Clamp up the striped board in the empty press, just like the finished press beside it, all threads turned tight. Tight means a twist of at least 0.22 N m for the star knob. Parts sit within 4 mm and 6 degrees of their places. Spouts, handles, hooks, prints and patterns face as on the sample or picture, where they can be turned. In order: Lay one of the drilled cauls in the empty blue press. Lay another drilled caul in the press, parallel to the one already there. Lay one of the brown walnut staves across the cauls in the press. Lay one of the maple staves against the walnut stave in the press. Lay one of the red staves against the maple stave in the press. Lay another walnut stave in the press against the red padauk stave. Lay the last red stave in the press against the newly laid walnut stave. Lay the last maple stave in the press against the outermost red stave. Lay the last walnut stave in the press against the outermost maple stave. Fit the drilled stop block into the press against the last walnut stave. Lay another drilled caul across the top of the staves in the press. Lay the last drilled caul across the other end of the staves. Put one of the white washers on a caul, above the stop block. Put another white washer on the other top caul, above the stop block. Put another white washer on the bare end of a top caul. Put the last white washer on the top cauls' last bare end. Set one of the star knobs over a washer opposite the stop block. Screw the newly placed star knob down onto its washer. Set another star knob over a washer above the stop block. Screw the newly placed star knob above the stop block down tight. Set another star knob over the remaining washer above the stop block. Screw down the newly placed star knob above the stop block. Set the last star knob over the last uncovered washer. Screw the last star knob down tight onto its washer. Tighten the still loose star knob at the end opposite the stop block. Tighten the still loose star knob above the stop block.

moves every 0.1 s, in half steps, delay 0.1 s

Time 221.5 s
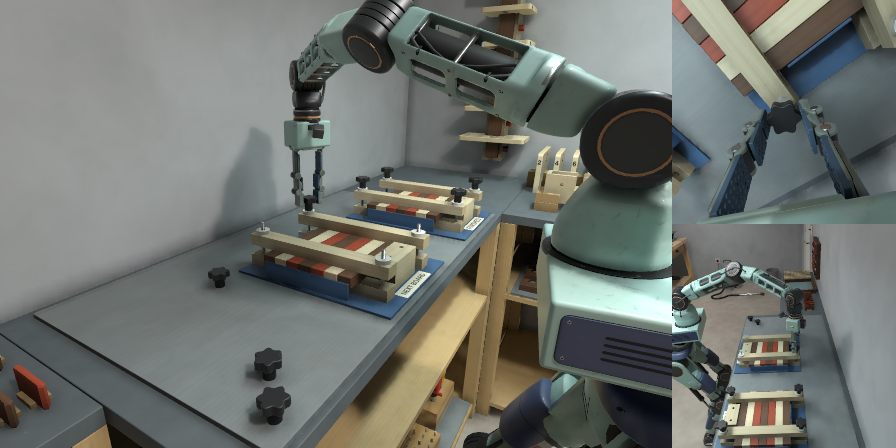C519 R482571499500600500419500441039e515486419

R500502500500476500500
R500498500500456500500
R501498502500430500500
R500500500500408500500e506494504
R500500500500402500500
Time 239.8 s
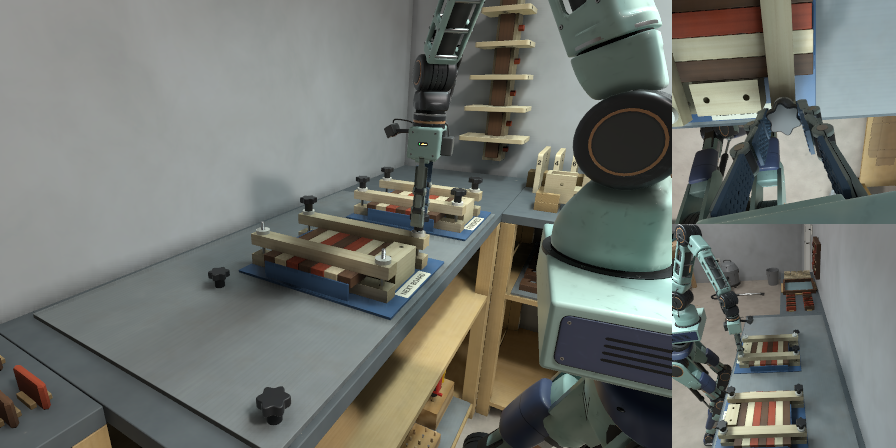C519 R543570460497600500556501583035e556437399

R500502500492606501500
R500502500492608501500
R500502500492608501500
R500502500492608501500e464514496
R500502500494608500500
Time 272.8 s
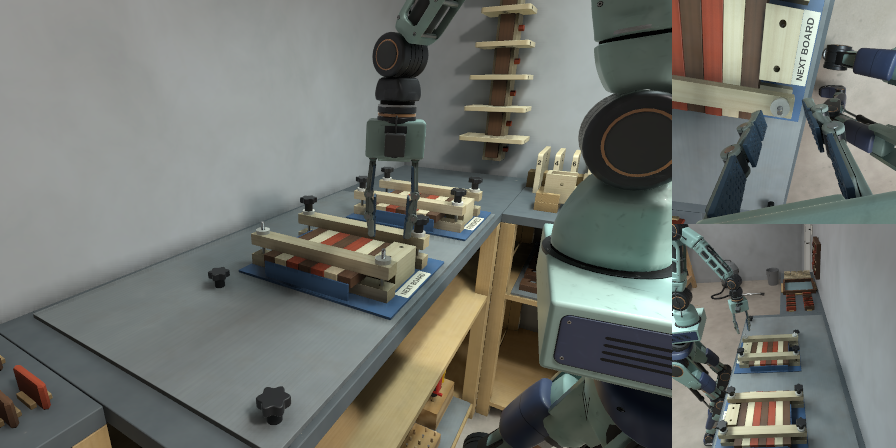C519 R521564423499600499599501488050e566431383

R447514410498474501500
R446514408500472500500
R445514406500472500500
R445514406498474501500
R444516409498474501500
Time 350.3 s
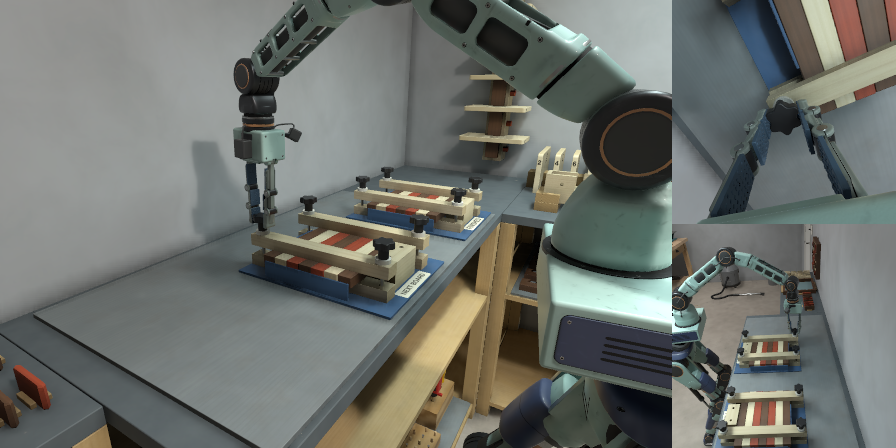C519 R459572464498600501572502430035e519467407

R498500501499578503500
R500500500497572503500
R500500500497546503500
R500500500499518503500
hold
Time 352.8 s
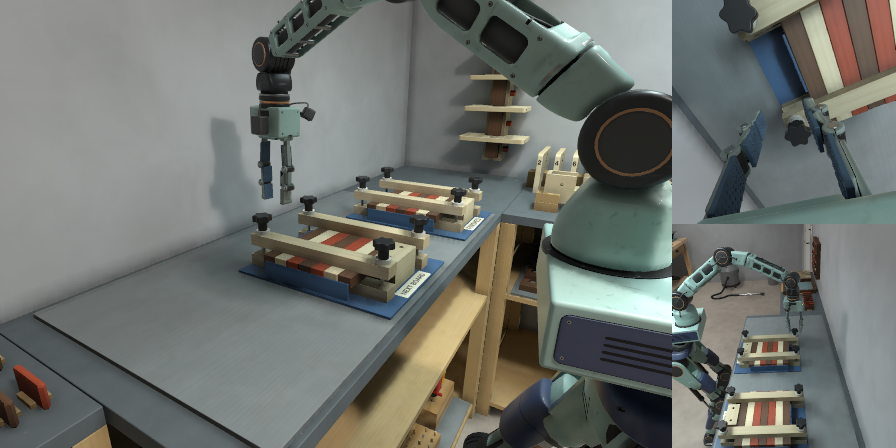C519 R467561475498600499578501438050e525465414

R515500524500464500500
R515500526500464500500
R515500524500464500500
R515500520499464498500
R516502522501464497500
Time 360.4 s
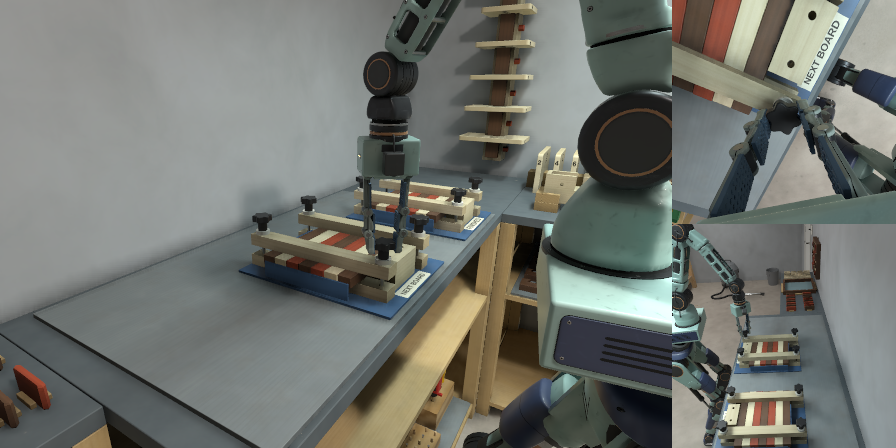C519 R520571424500600500599500511035e561433387

hold
hold
R500500500500502500500
R500500500500508500500
R500500500500526500500
R500500500500546500500
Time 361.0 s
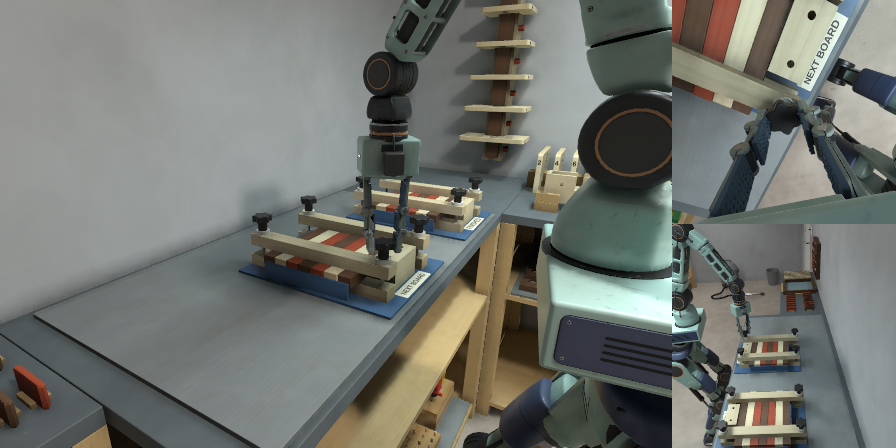C519 R520571424500600500600500507035e561433387

R500500500500566500500
R500500500500580500500
R500500500500588500500
R500500500500584500500
R500500500500554500500
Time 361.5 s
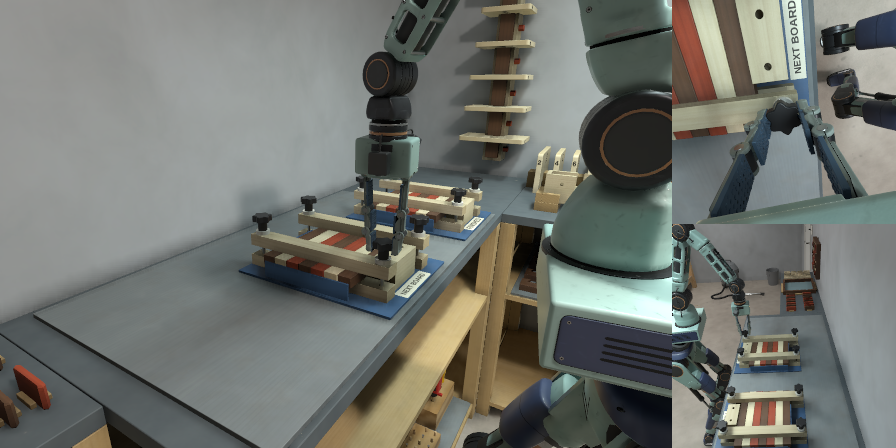C519 R520571424501600500583500444035e559433385

R500500500500522500500
hold
hold
R500500500500502500540
R500500500500502500540
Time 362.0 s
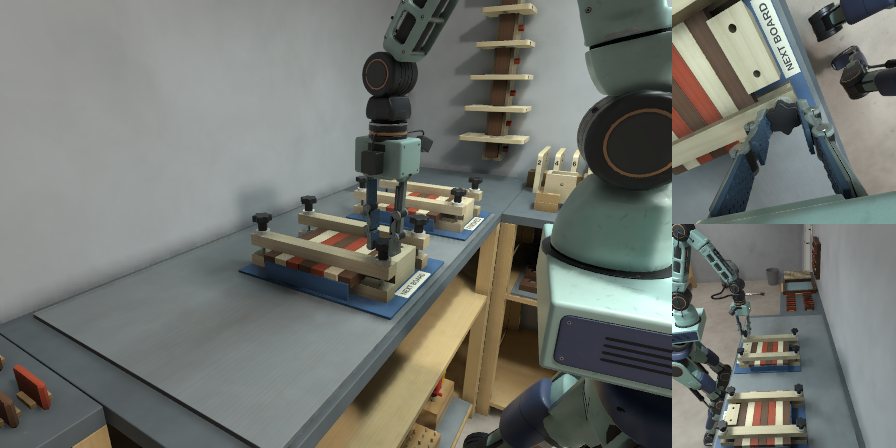C519 R520571424501600500573500431035e559433385

R500500500500502500540
R500500500500500500538
hold
hold
R500496500
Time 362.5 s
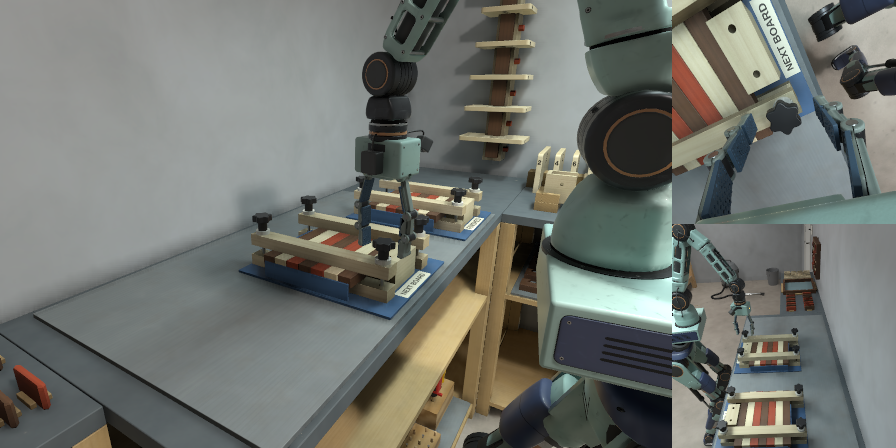C519 R520571424501600500572500431080e559433385

R500480500
R500456500
R500428500
R500408500
R500400500
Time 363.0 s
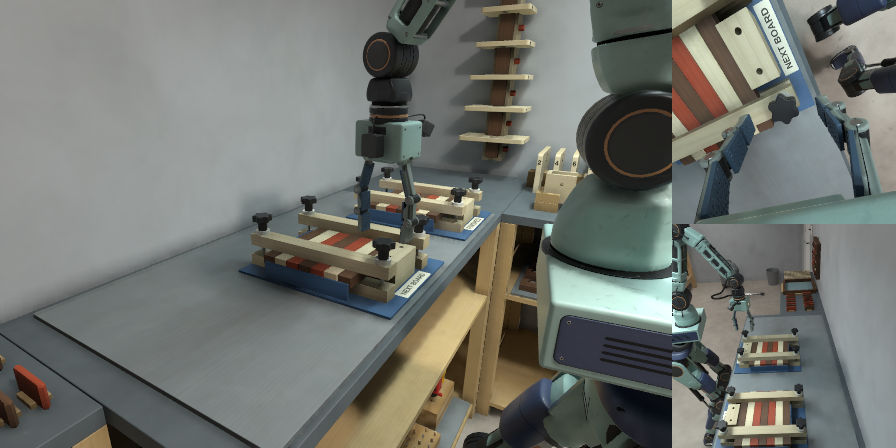C519 R520559424500600500572500431081e570430379

R500404500
R500424500
R500448500
R500474500
hold
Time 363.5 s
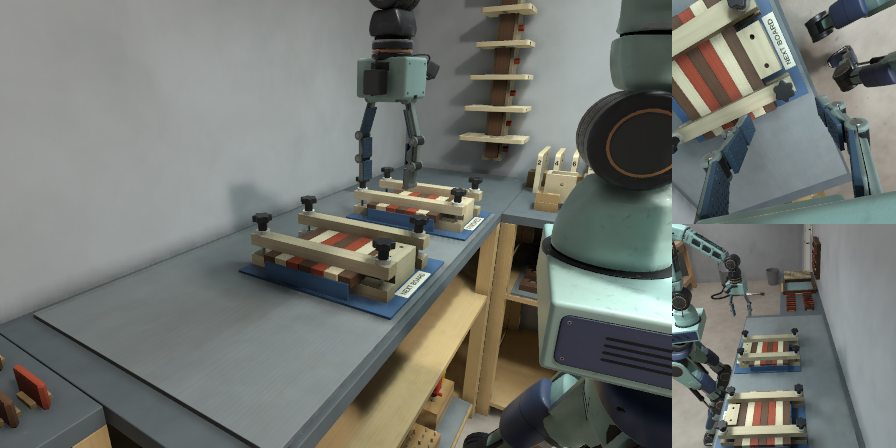C519 R520539424500600500572500431081e581428375

hold
hold
hold
hold
hold
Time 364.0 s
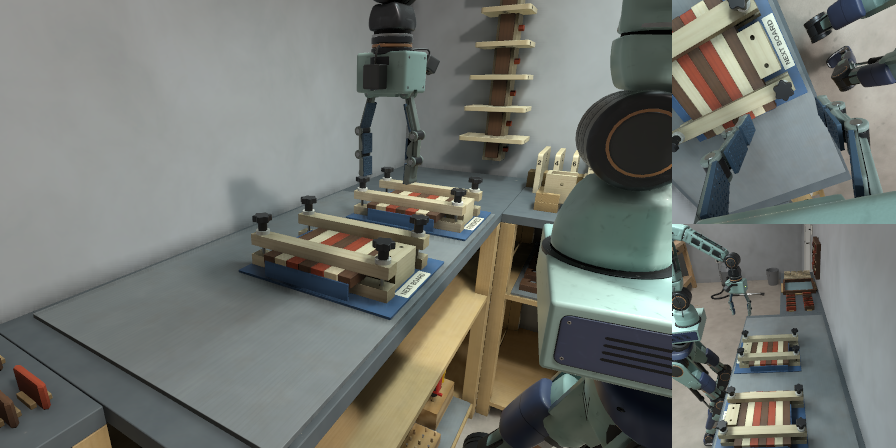C519 R520538424501600500572500431081e581428375

hold
hold
hold
hold
hold
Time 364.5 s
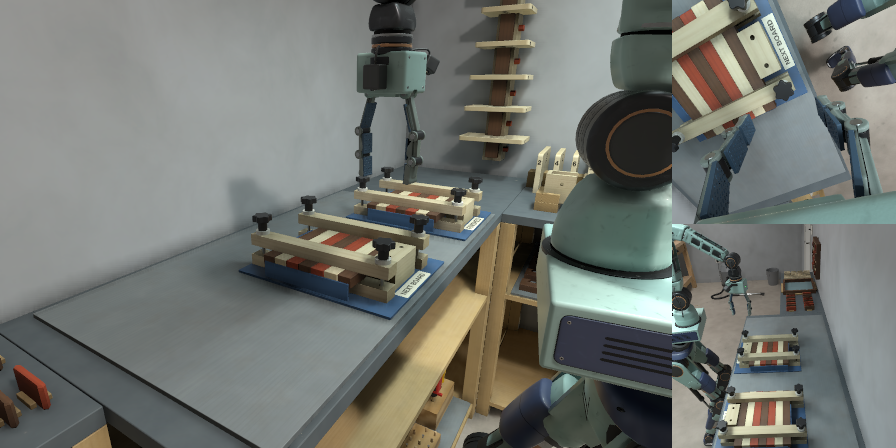C519 R520538424501600500572500431081e581428375

done
